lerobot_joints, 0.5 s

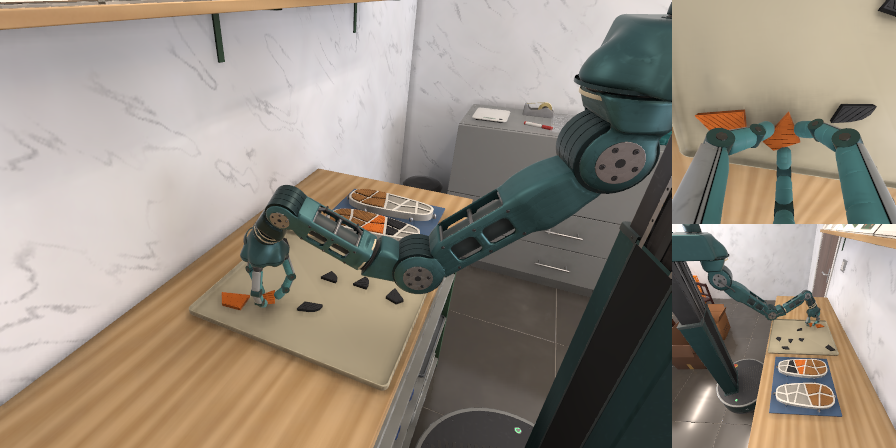R joints 3 40 79 -17 -85 -148, 633 -45 42, 2 9 -100, -80 60 3, 29, tips 0 -22 152, 20 11 152, -20 11 152. Torso joints 601. Base. Camera 416 602 622, 9 -85 -51, -99 -11 1
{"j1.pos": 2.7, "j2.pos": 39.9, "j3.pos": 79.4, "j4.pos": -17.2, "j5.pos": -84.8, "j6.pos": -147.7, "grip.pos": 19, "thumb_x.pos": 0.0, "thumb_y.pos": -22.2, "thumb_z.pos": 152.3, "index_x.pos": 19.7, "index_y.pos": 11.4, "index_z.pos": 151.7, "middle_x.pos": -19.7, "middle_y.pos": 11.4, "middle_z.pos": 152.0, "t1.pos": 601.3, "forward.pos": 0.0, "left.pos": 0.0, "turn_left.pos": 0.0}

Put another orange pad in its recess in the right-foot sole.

{"j1.pos": 19.3, "j2.pos": 38.9, "j3.pos": 88.2, "j4.pos": 0.8, "j5.pos": -97.9, "j6.pos": -118.8, "grip.pos": 10, "thumb_x.pos": 0.0, "thumb_y.pos": -15.4, "thumb_z.pos": 149.8, "index_x.pos": 12.0, "index_y.pos": 6.6, "index_z.pos": 148.3, "middle_x.pos": -11.3, "middle_y.pos": 6.5, "middle_z.pos": 148.8, "t1.pos": 601.4, "forward.pos": 0.0, "left.pos": 0.0, "turn_left.pos": 0.0}
